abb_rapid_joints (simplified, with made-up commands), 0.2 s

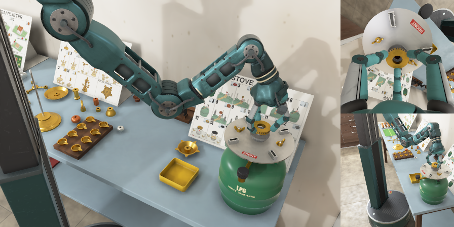R joints 17 36 97 -17 -96 -160, 557 -177 312, 0 0 -100, -72 69 0, 50, tips 0 -33 152, 29 17 152, -29 17 153. Torso joints 772. Base. Camera 36 -788 928, 28 74 -61, 94 -35 0
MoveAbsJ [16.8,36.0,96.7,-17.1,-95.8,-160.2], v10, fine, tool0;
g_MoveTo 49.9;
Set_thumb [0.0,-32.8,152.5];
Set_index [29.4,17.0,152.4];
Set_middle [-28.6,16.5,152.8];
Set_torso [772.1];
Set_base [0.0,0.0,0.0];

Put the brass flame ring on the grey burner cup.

MoveAbsJ [16.7,35.8,96.7,-17.1,-95.6,-160.1], v10, fine, tool0;
g_MoveTo 35.1;
Set_thumb [0.0,-26.9,150.9];
Set_index [22.9,13.3,150.7];
Set_middle [-20.2,11.6,150.6];
